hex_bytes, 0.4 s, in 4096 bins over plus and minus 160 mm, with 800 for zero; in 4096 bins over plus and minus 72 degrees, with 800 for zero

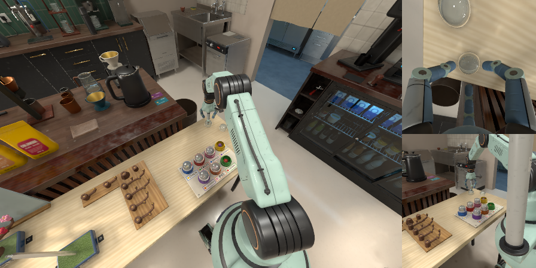R 51 695 690, 1 100 0, -90 1 -44, 58, tips 0 -37 147, 32 19 147, -33 19 147. Base. Camera 754, 0 78 62, 100 0 0

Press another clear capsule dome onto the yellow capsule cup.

80580394A800800800AF88008598007BA7D780083C7E4800800800800
